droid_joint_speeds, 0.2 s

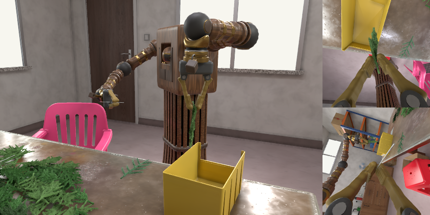R joints 60 8 87 60 -2 -45 -30, 457 169 174, -14 99 0, 0 0 -100, 0. L joints 154 89 29 68 91 93 -133, 334 694 264, 0 -3 -100, 94 -35 1, 6. Torso joints 369. Camera 671 1305 417, -35 -91 -23, -93 36 1

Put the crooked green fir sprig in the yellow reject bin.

[0.00, 0.00, 0.00, 0.00, 0.00, 0.00, 0.00, 1.00, -0.67, -0.41, -0.07, -0.84, 0.72, -0.31, -0.66, 1.00, 0.000]
